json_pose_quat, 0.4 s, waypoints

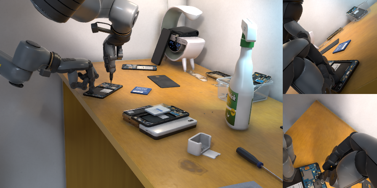R 553 -137 65, 1 1 -100, 44 90 1, 0, tips 17 38 123, 24 54 124, 6 55 125, -14 43 56. L 464 -154 16, 46 -13 -88, -85 23 -48, 0, tips 23 -44 81, 23 -39 120, 6 -44 75, -13 -40 67. Base. Camera -174 -1048 377, 65 68 -32, 73 -68 4
{"right": {"position": [0.553, -0.137, 0.065], "rotation": [0.005, 0.225, 0.974, 0.005], "gripper": 0.000, "thumb": [0.017, 0.038, 0.123], "index": [0.024, 0.054, 0.124], "middle": [0.006, 0.055, 0.125], "ring": [-0.014, 0.043, 0.056]}, "left": {"position": [0.464, -0.154, 0.016], "rotation": [0.149, -0.589, 0.769, -0.199], "gripper": 0.000, "thumb": [0.023, -0.044, 0.081], "index": [0.023, -0.039, 0.120], "middle": [0.006, -0.044, 0.075], "ring": [-0.013, -0.040, 0.067]}, "base": [0.000, 0.000, 0.000]}

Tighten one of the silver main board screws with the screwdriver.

{"right": {"position": [0.553, -0.138, 0.062], "rotation": [0.004, 0.225, 0.974, 0.005], "thumb": [0.019, 0.061, 0.113], "index": [0.023, 0.045, 0.120], "middle": [0.006, 0.040, 0.116]}, "left": {"position": [0.465, -0.153, 0.009], "rotation": [0.150, -0.590, 0.770, -0.194], "thumb": [0.023, -0.044, 0.080], "index": [0.023, -0.036, 0.118], "middle": [0.006, -0.044, 0.076]}}
